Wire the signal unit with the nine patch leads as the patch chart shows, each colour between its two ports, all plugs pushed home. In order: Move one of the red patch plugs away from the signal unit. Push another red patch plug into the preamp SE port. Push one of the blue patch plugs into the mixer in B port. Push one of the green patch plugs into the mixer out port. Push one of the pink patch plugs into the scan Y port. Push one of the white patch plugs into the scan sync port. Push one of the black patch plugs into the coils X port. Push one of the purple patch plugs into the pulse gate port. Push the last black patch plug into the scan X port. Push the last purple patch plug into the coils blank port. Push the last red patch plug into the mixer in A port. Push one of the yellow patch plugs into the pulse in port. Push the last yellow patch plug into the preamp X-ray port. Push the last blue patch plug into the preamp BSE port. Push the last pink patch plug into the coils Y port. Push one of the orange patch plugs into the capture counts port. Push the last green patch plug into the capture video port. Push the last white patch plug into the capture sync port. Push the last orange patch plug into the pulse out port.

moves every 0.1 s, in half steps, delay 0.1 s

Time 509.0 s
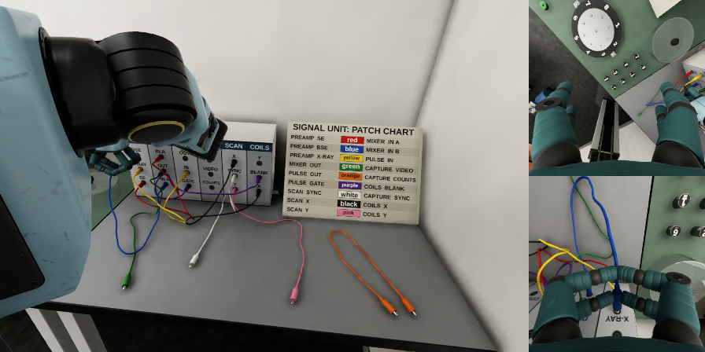C529 R400598414500600497400501508000t519495608i519505608m481511607r481489608e468555382 L335544383500600500569500573112t519566631i519434631m481434631r481566631e326485306

R505506544
R504502525
hold
R501500503
R500500500502500501500
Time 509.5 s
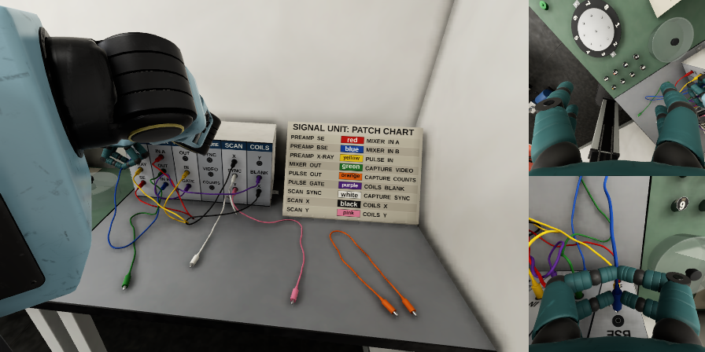C529 R401599424500600498400500510000t519495608i519505608m481511607r481489608e465552383 L335544383500600500569500573112t519566631i519434631m481434631r481566631e326485306

R501500498
R501500498502500501500
hold
hold
R501496503
R500496506
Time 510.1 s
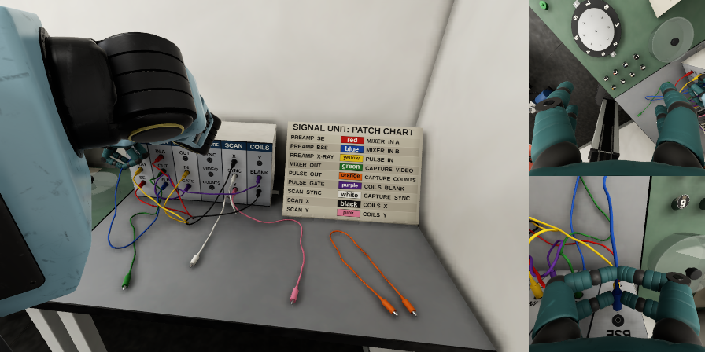C529 R401599424500600499400500510000t519495608i519505608m481511607r481489608e465552383 L335544383500600500569500573112t519566631i519434631m481434631r481566631e326485306

R500494511
R500496511
R500496511
hold
R500498504
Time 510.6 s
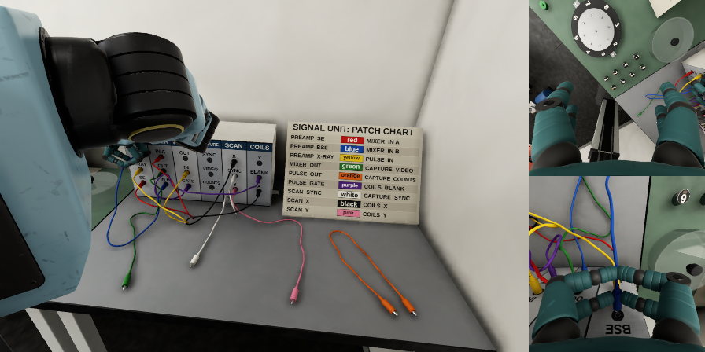C529 R401599427500600499400500510000t519495608i519505608m481511607r481489608e463551383 L335544383500600500569500573112t519566631i519434631m481434631r481566631e326485306

hold
hold
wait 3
R501496498
hold
hold
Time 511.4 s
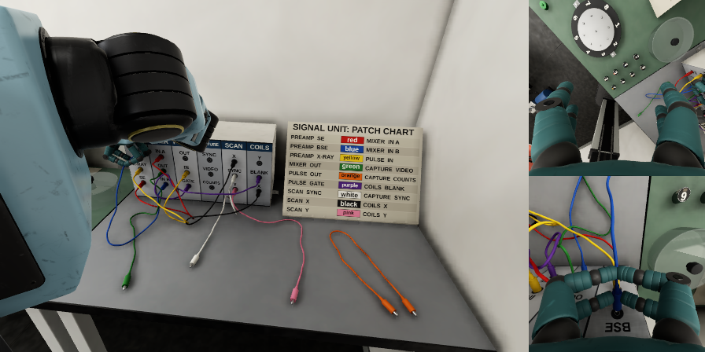C529 R401599428500600499400500510000t519495608i519505608m481511607r481489608e463551383 L335544383500600500569500573112t519566631i519434631m481434631r481566631e326485306

R500498500
hold
R502500501
hold
R502498501
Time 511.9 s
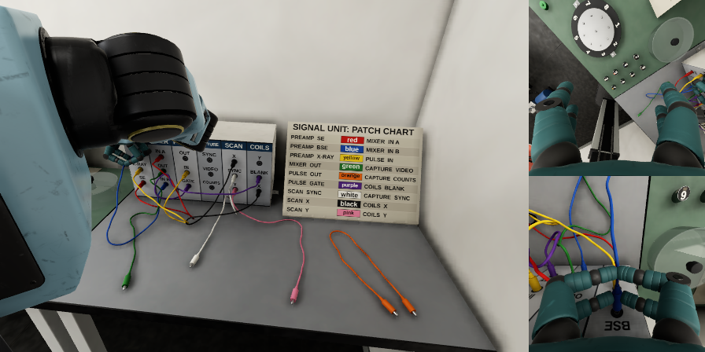C529 R401598428500600499400500510000t519495608i519505608m481511607r481489608e463551384 L335544383500600500569500573112t519566631i519434631m481434631r481566631e326485306

R502498501
R501498503
R501498503
R501498503
R501498503
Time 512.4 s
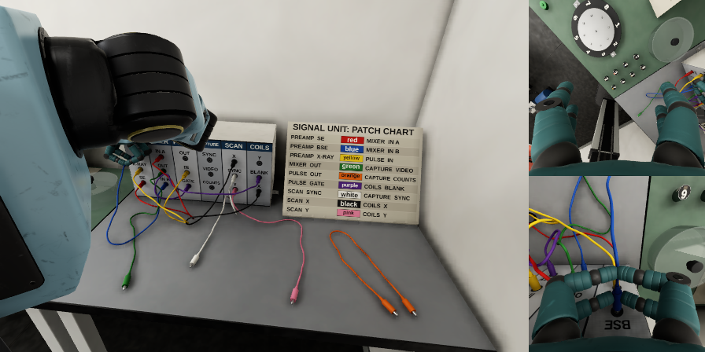C529 R401598429500600499400500510000t519495608i519505608m481511607r481489608e463550384 L335544383500600500569500573112t519566631i519434631m481434631r481566631e326485306

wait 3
R503498503
R502498505
R504498508
R502498511
R503498516
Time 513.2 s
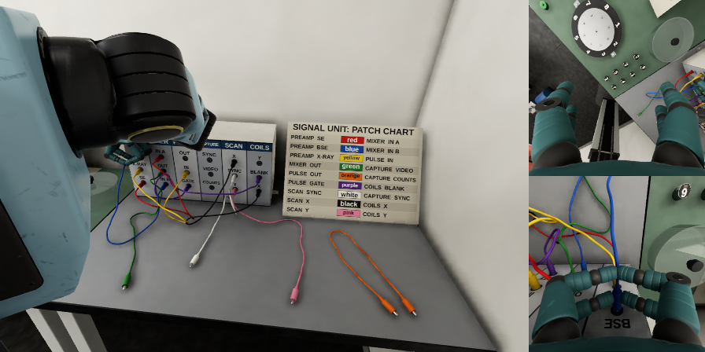C529 R401598429500600499400500510000t519495608i519505608m481511607r481489608e462550384 L335544383500600500569500573112t519566631i519434631m481434631r481566631e326485307

R504500518
R504500518
R504500518
hold
hold
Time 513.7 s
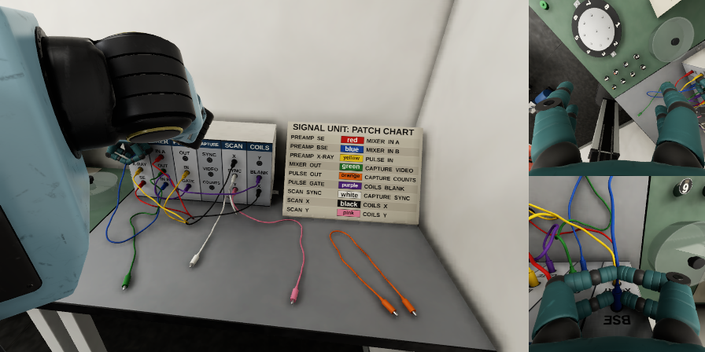C529 R401598431500600500400500510000t519495608i519505608m481511607r481489608e461549384 L335544382500600500569500573112t519566631i519434631m481434631r481566631e326485307

R502498505
R502500501500500500500
R501500496
R502498494
R502498494
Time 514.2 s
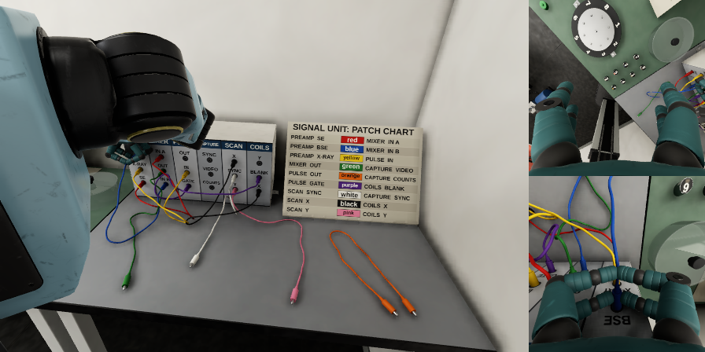C529 R401599431500600500400500510000t519495608i519505608m481511607r481489608e461550384 L335545383500600500569500573112t519566631i519434631m481434631r481566631e326485307

R502498494m500484487
hold
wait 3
R501498496t500508493i500487488m500486489r500514488
R501498498t500499497i500498495m500495495r500505494
Rt500488500i500511500m500506500r500494499
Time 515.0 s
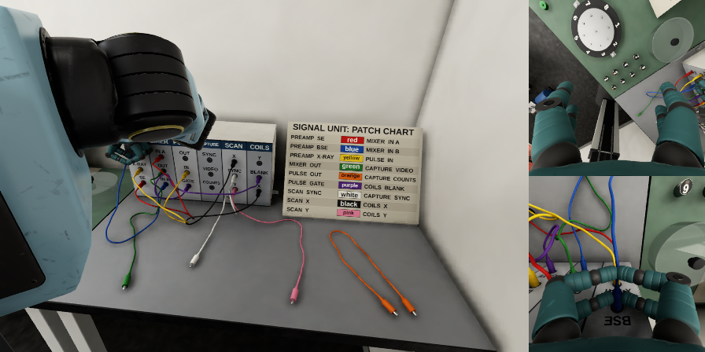C529 R401599431500600499400500510000t519495608i519505608m481511608r481489608e462550384 L335545383500600500569500573112t519566631i519434631m481434631r481566631e326485306

Rt500489501i500515502m500510502r500490501
R501496498t500486502i500516503m500510502r500490502
R501494498t500493502i500509502
R501486496t500496501i500503501m500503501r500498501
R500476494
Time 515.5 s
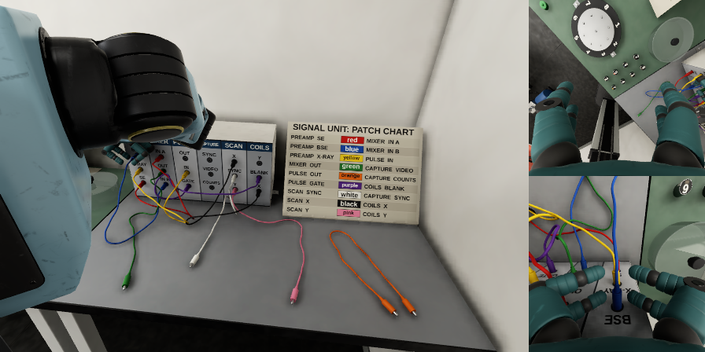C529 R401598431500600500400500510026t519479609i519521609m481521609r481479609e462550384 L335544383500600500569500573112t519566631i519434631m481434631r481566631e326485306

R501466485
R505462476503504499500m500499500
R519468447503520499500
R535478421502542501500
R552490412500570500500e580524487
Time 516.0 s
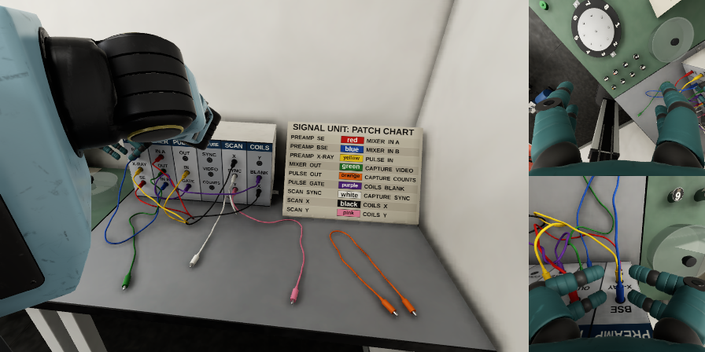C529 R402592426500600501401500515026t519478610i519521610m481521609r481479609e465550384 L335545383500600500569500573112t519566631i519434631m481434631r481566631e326485306

R559500415500592500500e579522482
R566510420498604499500e575528475
R573516423497608501500
R582518424497606501500
R592520423499604502500
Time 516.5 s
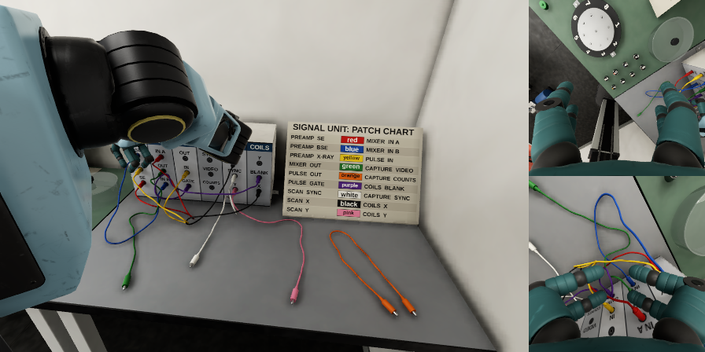C529 R415593409500600502431498572026t519478610i519521610m481521609r481479609e481556380 L335544383500600500569500573112t519566631i519434631m481434631r481566631e326485307

R602524425498602499500
R610526428498600499500
R618528435498596499500
R621530443500592500500
R620530453500582500500
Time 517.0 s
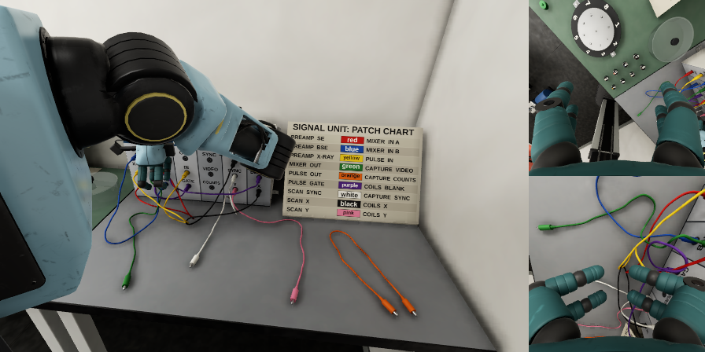C529 R439599394500600503501497600026t519478610i519521610m481521609r481479609e509556365 L335544383500600500569500573112t519566631i519434631m481434631r481566631e326485307

R613528459500574500500
R603524464500564500500e590396448
R589520467500554500500e565446433
R582518469500546500500e544512405
R585520472498546499500
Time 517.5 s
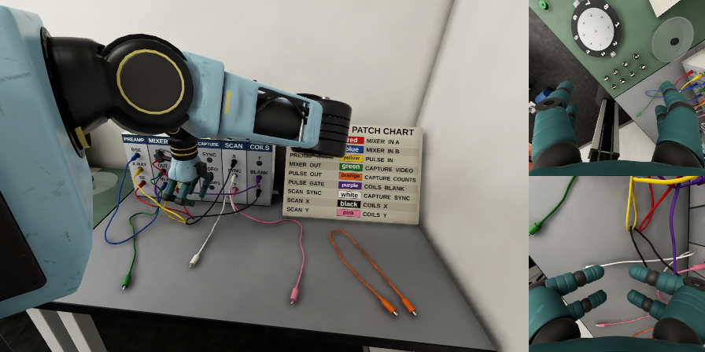C529 R458603388500600503542498591026t519478610i519521610m481521609r481479609e525541355 L335544383500600500569500573112t519566631i519434631m481434631r481566631e326485307

R603524464498552499500
R623530456501560498500
R638534444501568498500e491552307
R645536436501572496500e459558299
R642538427501572496500e423566305
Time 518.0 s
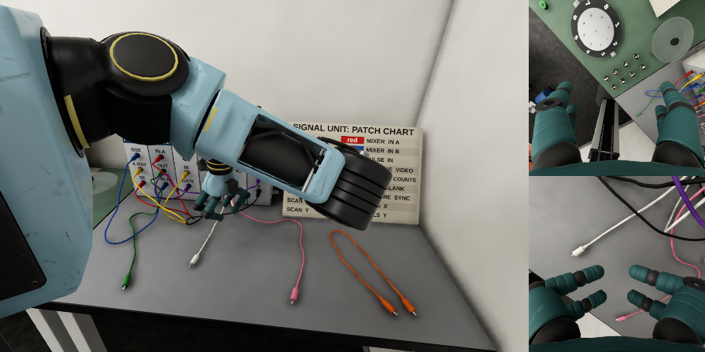C529 R483609379499600503577499563026t519478610i519521610m481521609r481479609e528554315 L335544383500600500569500573112t519566631i519434631m481434631r481566631e326485307

R638540421499572497500e399562324
R628544413499574497500e381556349
R618546405498578499500e377544378
R605550400498582499500e374538402
R591552399498584499500e385526423
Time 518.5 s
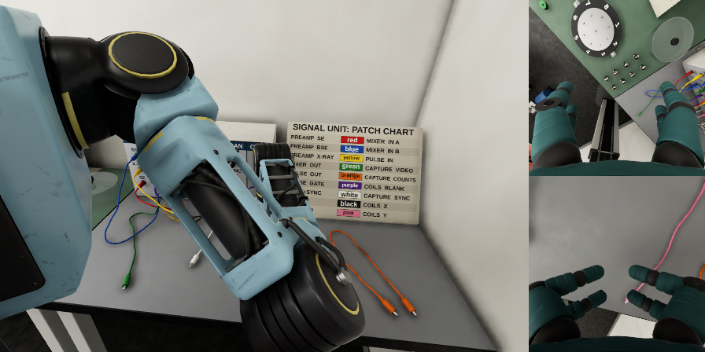C529 R510618363500600504599499515026t519478610i519521610m481521609r481479609e506564284 L335545383500600500569500573112t519566631i519434631m481434631r481566631e326485307

R573554412500580500500e408518449
R557554432500572500500
R537546456500554500500
R520536475499534502500
R504524489
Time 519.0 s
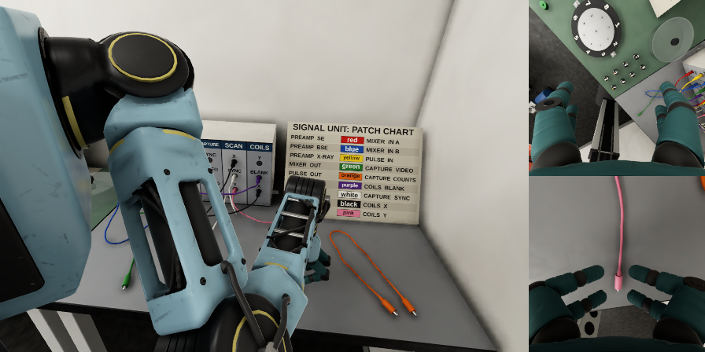C529 R522626351502600504596500471026t519478610i519521610m481521609r481479609e494567278 L335544383500600500569500573112t519566631i519434631m481434631r481566631e326485307

hold
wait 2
R499500497
hold
R500502500
R502510501
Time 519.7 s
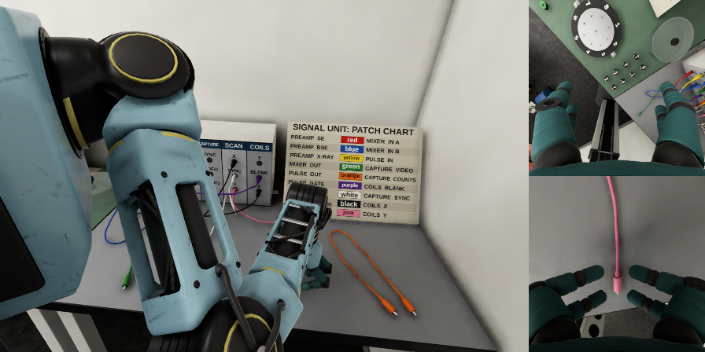C529 R522629350501600503594500467026t519478610i519521610m481521609r481479609e492568278 L335544383500600500569500573112t519566631i519434631m481434631r481566631e326485307

R501518503
R501528503501498498500
R501532503
R502532501
R501526498500500500500
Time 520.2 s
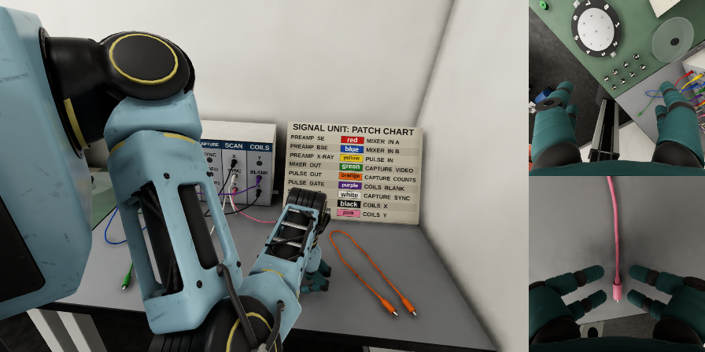C529 R523633351501600503594500467026t519478610i519521610m481521609r481479609e492569279 L335544383500600500569500573112t519566631i519434631m481434631r481566631e326485307

R501518498
R501512498
hold
hold
Rm500501500
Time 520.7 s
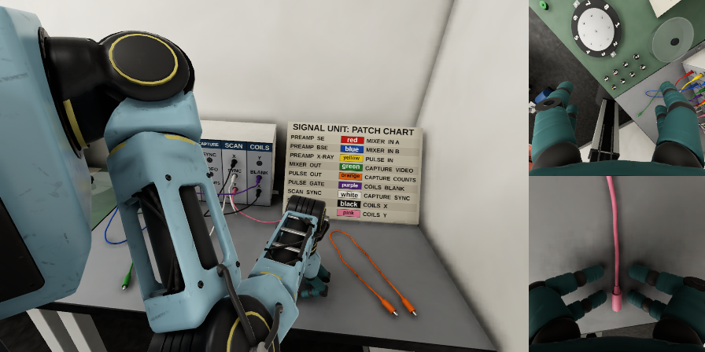C529 R523637351501600503594500467026t519478610i519521610m481521609r481480609e492570280 L335545383500600500569500573112t519566631i519434631m481434631r481566631e326485307

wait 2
Rt500505499i500495499m500496500r500505500
R501504498
R501506498t500505500i500495500m500495501
Rt500505500i500495500m500496501r500504501
R499506497t500505500i500495500m500496501r500504501
R499508497t500505500i500495500m500496501r500504501
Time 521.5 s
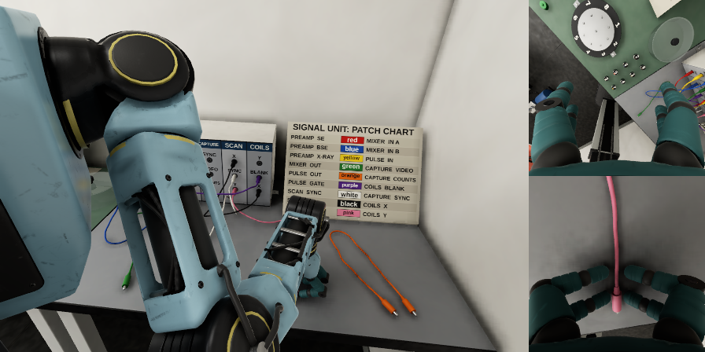C529 R523637351501600503594500467014t519485609i519515609m481515608r481485608e492570280 L335544383500600500569500573112t519566631i519434631m481434631r481566631e326485307

Rt500505500i500495500m500496501r500504501
R501508498t500505500i500495500m500502501r500498501
Rt500505500i500495500
R501510498t500505500i500495500
Rt500505501
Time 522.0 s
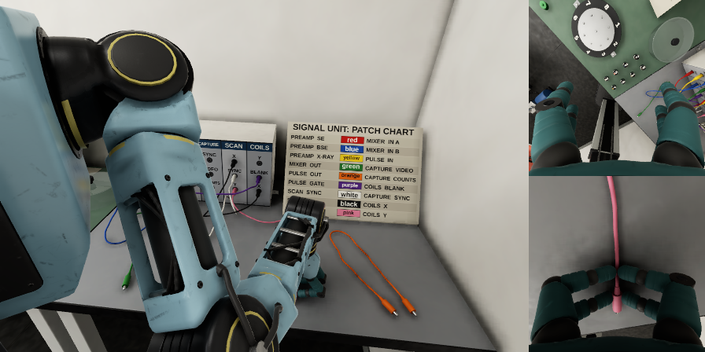C529 R523637351501600503594500467000t519492609i519508609m481513607r481487607e492570280 L335545383500600500569500573112t519566631i519434631m481434631r481566631e326485307

Rt500502499i500497498m500498500r500502500
R501508498t500506495i500490493m500490495r500510495
Rt500510491i500484486m500484489r500516489
R501500498t500510491i500483485m500484488r500516488
R501492498
